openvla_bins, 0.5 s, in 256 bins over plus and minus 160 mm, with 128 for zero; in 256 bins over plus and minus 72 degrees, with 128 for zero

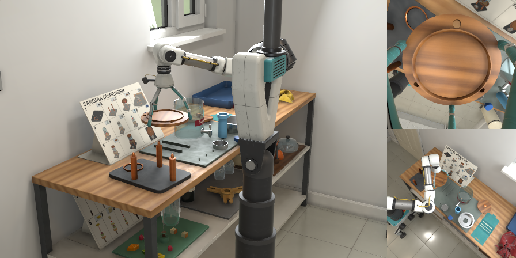R -122 -43 2157, 0 94 33, 55 -28 79, 175, tips 0 -108 192, 93 54 192, -92 54 193. Base. Camera 846, -1 -95 -32

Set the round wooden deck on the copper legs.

113 173 47 128 96 117 255 128 128 128 128 128 128 128 128 128 128 128 128
